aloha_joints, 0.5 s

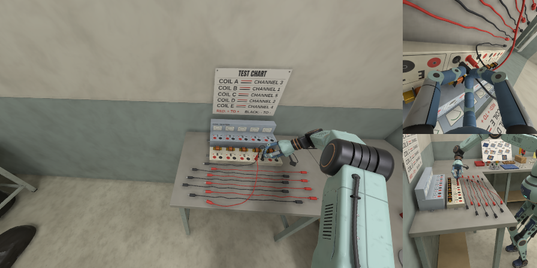R joints 28 57 59 48 80 -127, 597 -130 80, 14 71 -69, 11 68 73, 6, tips 0 -17 146, 7 4 143, -7 2 143. Torso joints 282. Base. Camera 56 215 691, 75 5 -66, 6 -100 0
[0.486, 0.997, 1.038, 0.846, 1.394, -2.225, 0.04, 0.000, -0.017, 0.146, 0.007, 0.004, 0.143, -0.007, 0.002, 0.143, 0.282, 0.000, 0.000, 0.000]

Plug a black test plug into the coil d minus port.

[0.492, 1.017, 1.024, 0.845, 1.393, -2.233, 0.00, 0.000, -0.018, 0.147, 0.000, 0.004, 0.140, 0.000, 0.000, 0.139, 0.282, 0.000, 0.000, 0.000]
